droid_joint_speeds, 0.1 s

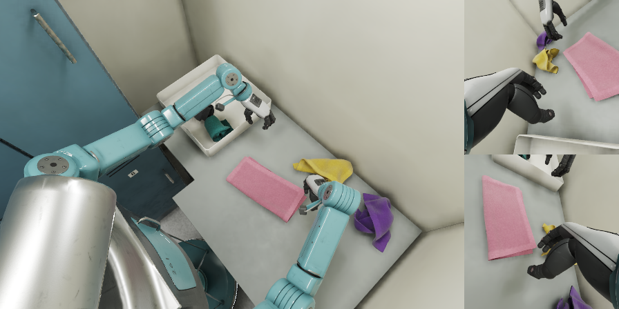R joints 50 9 -25 73 39 -89 -29, 560 -127 894, -15 -16 -98, 58 79 -22, 46, tips 15 16 125, 21 77 125, 4 77 125. L joints 58 16 -22 58 57 -82 -50, 616 184 927, 0 0 -100, -48 88 0, 38, tips 15 -20 124, 21 -73 125, 4 -73 125. Torso joints 334. Base. Camera 258 -181 1744, 23 37 -90, 76 -64 -7

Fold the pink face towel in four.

[-0.04, -0.17, 0.41, -0.35, 0.24, -0.26, -1.36, 0.52, 0.000, 0.000, 0.000, 0.000, 0.000, 0.000, 0.000, 0.000, 0.000, -0.01, 0.00, 0.00, -0.01, 0.00, 0.02, -0.01, 0.60, 0.000, 0.000, 0.000, 0.000, 0.000, 0.000, 0.000, 0.000, 0.000, 0.008, 0.000, 0.000, 0.00]
